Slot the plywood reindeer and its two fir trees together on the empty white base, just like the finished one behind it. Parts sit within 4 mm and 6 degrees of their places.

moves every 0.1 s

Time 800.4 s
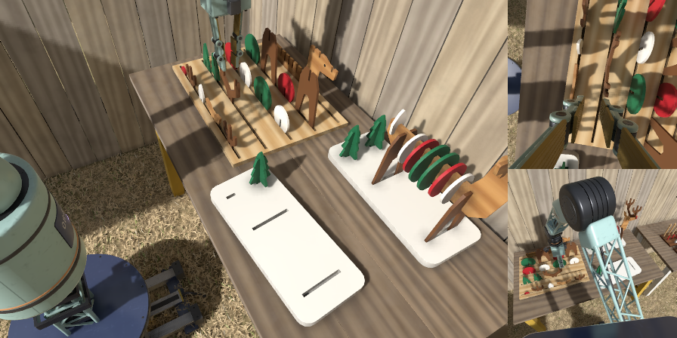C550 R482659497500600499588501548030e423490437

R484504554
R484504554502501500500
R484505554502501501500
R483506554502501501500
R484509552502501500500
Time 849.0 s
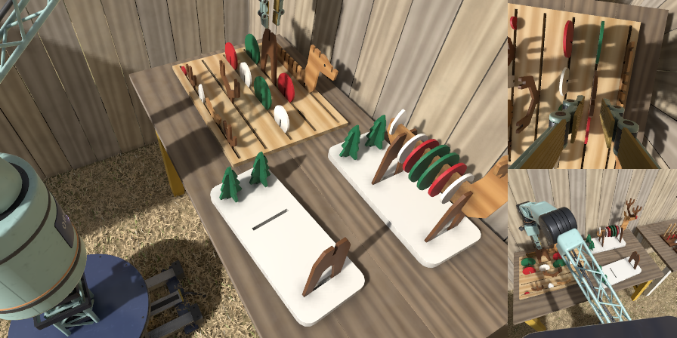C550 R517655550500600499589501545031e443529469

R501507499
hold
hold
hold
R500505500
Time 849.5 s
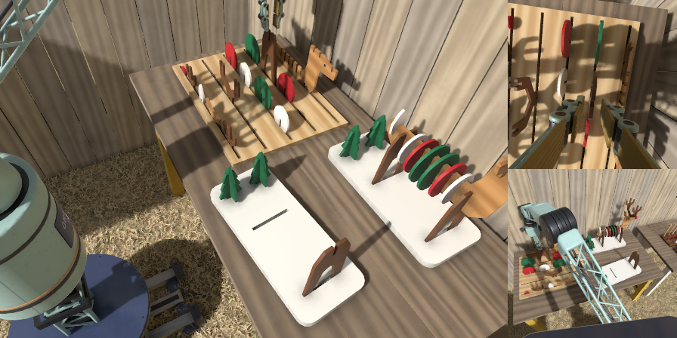C550 R517656550500600500589500545031e443529468

R500511500
R500519500
R500525500
R500531500
R500534500
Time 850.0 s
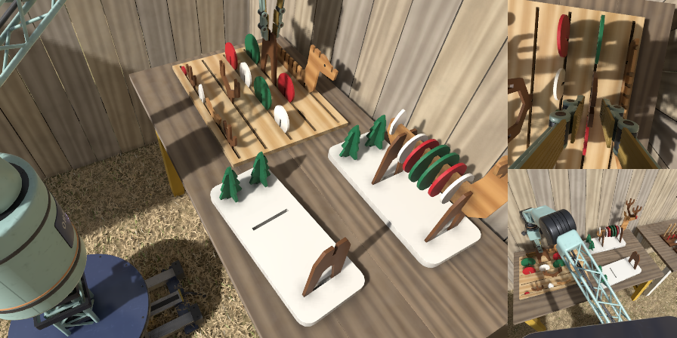C550 R517667550500600500590500545031e445534470

R500531500
R500527500
R500518500
R500511500
R500505500
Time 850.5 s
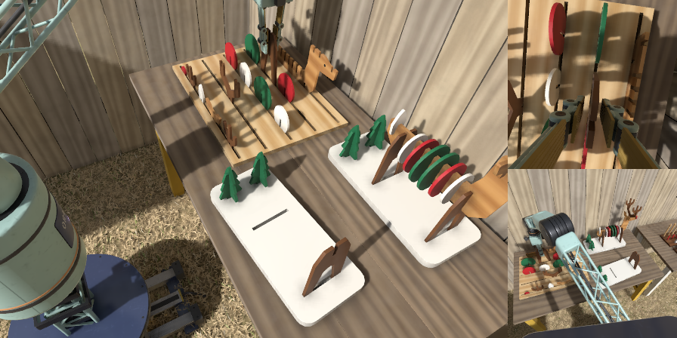C550 R517679550500600500590500545031e447539473

R500502500
hold
R500500500500500500469
hold
hold
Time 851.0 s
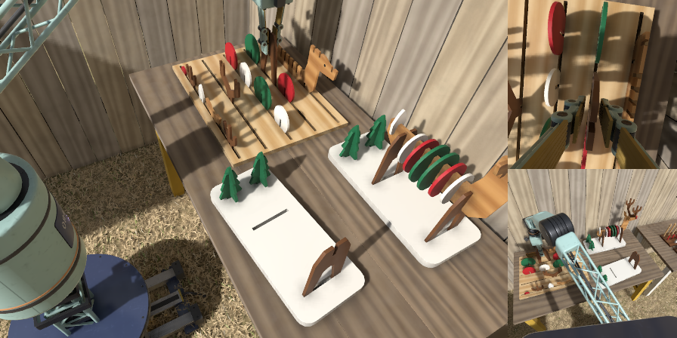C550 R517680550500600500590500545020e447539473

hold
hold
hold
R500499500
R500495500
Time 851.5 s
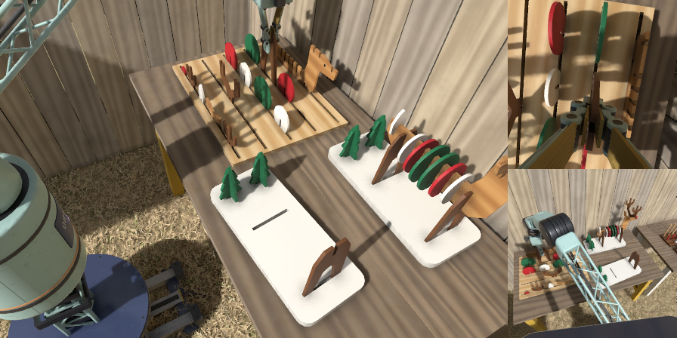C550 R517679550500600500590500545007e447539473

R500490500
R500485500
R500484500
R500487500
R500491500
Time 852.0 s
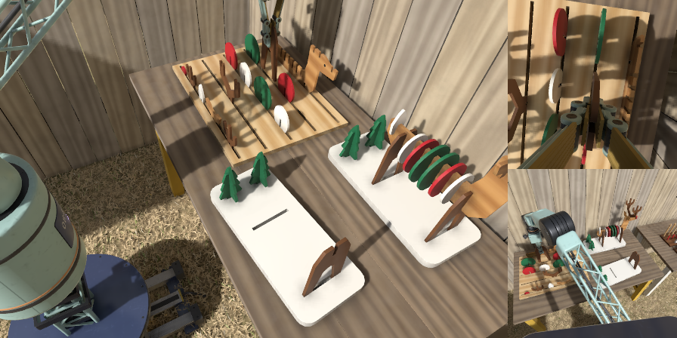C550 R517673550500600500590500545007e446536471

R500496500
hold
hold
R500492500
R500482500
R500471497
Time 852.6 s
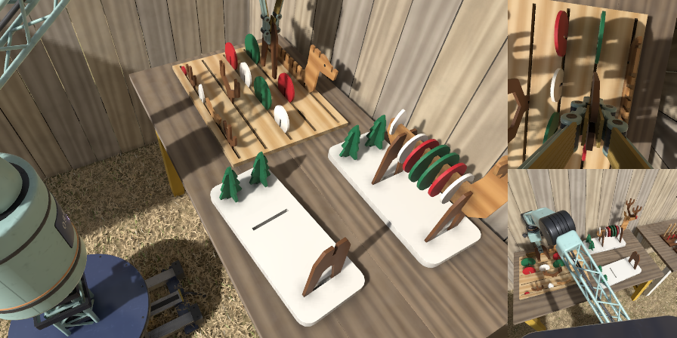C550 R517669550500600500590500545007e445534471

R500466493
R499459485500501500500
R499455476500503501500
R499458465499507501500
R499465458499509501500
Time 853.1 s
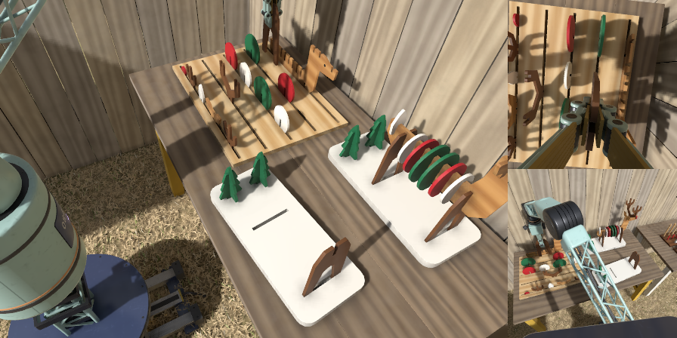C550 R517650542501600501591499542007e440519460

R498473451499511501500
R498478447499512501500
R499484445498514501500
R499489444498515501500
R499493443498515501500
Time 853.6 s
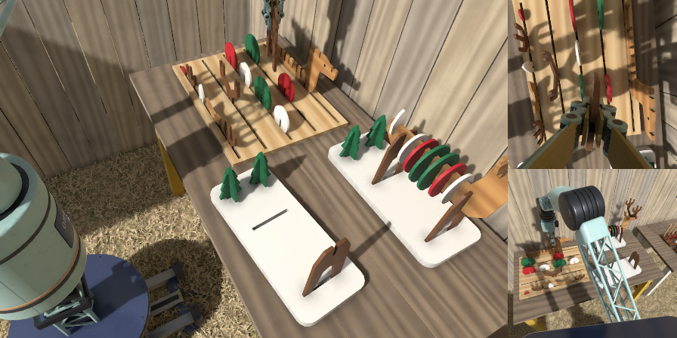C550 R516638516501600502598498521007e436501442

R498495443498515502500
R498497443498516501500
R498499443498517501500
R498499443498517501500
R499499443498517501500
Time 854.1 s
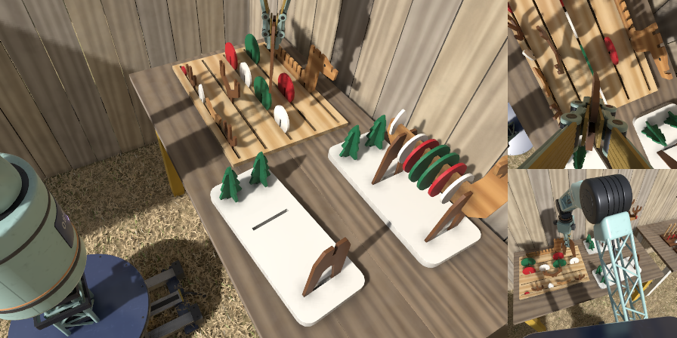C550 R516636486501600502600499491007e433489424

R499499442498517501500
R499499443498517501500
R499499443498516501500
R499499443498516500500
R499499443498517500500
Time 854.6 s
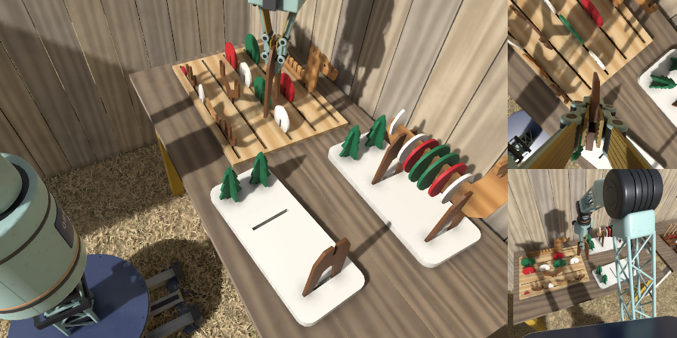C550 R515636453500600502591500459007e430482408

R498500443499517500500
R499500443498516501500
R499501442498515501500
R499502443498515501500
R499505443498515500500
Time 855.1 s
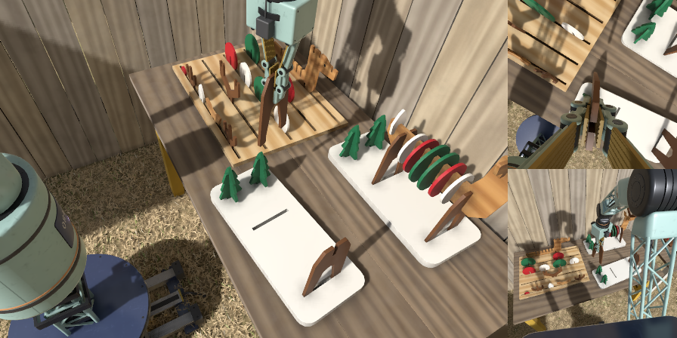C550 R515636423500600502575501434007e428477393

R499508444498515500500
R499512445498514500500
R499519447498512500500
R499525450498510500500
R500533457498507500500
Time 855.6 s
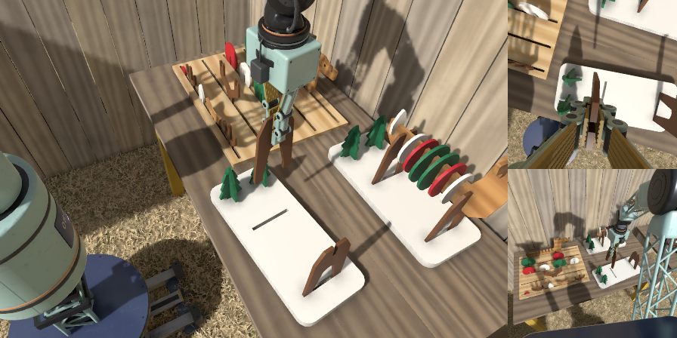C550 R514644395500600502558502418007e431477380

R500539466498504500500
R500544478
R500545489
R500540496
R500533500
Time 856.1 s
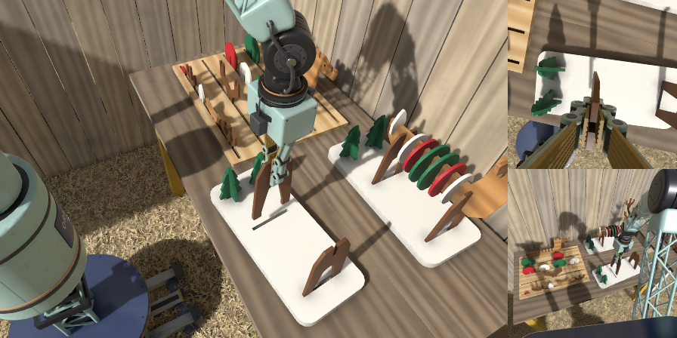C550 R514665384499600501555501416007e445486377

R500522501
R501515501
R500507500
R500504500
R500503500
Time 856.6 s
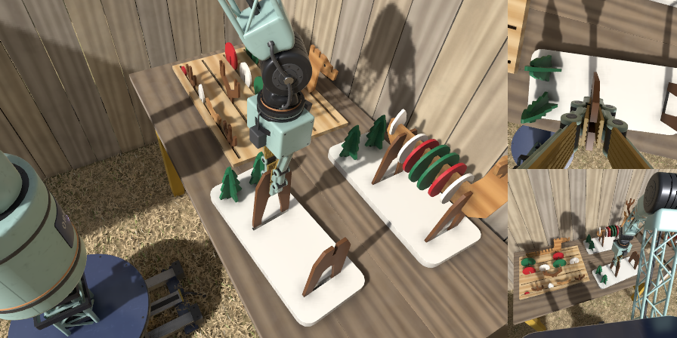C550 R514673384500600500555500416007e450489378

R500503500
hold
R500501500
hold
hold
hold
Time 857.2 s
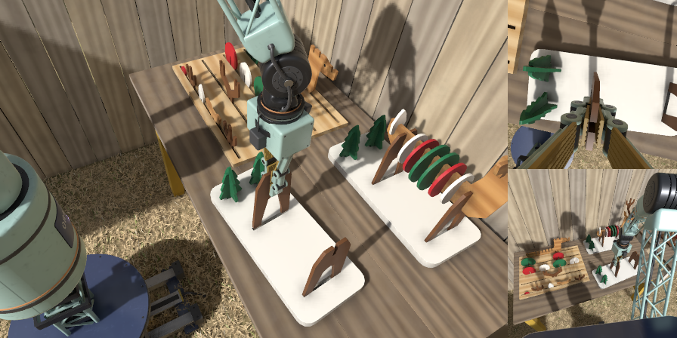C550 R514674384500600500555500416007e451490378

R500502500
R500504500
R500504500
R500503500
hold
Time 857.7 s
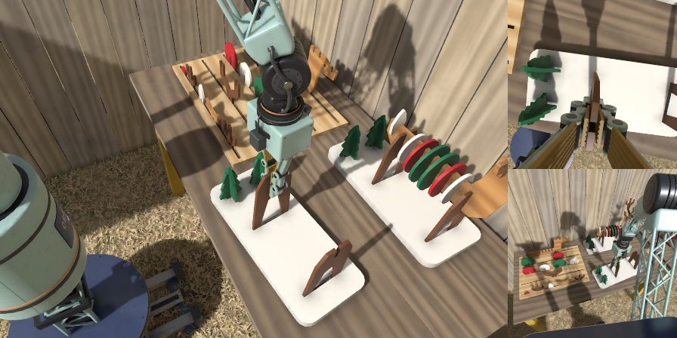C550 R514675384500600500555500416007e451490378

hold
R500502499
R501501498
R501501498
R501501498
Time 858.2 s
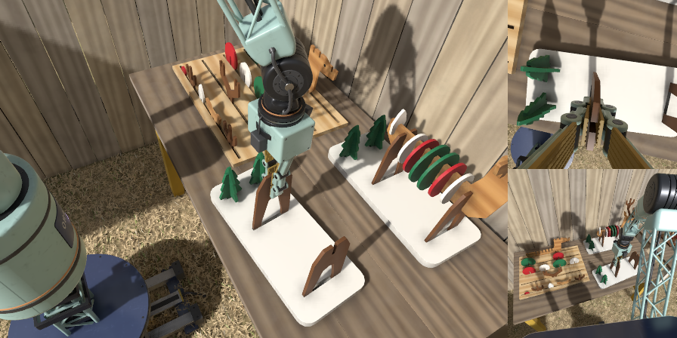C550 R515675384500600501555501416007e452491377

R501501498
hold
R500501500
R499500501
R499501502
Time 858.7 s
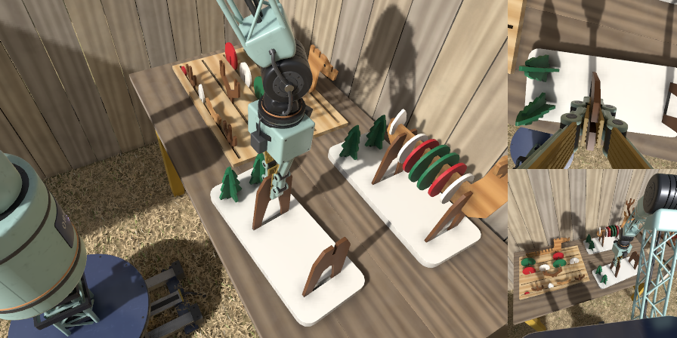C550 R515675384500600500555500416007e452491377

R499501503
R499500502
hold
hold
hold
